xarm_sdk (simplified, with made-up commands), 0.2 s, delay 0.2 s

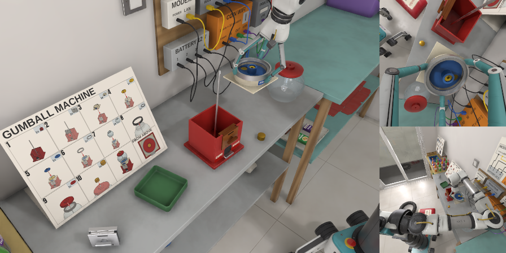R 405 -451 229, 10 -23 -97, 38 -89 25, 109, tips 0 -47 198, 61 34 200, -58 32 200. Base. Camera 910 318 802, -25 -69 -68, -94 34 0
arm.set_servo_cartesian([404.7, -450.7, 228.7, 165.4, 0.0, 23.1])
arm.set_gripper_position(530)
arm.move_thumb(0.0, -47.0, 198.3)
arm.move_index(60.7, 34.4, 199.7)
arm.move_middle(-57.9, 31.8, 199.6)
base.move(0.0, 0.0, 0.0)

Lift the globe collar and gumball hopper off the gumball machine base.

arm.set_servo_cartesian([363.0, -472.7, 135.3, 165.3, 0.2, 23.3])
arm.set_gripper_position(458)
arm.move_thumb(0.0, -21.7, 194.3)
arm.move_index(14.8, 11.6, 195.1)
arm.move_middle(-12.4, 12.2, 194.2)
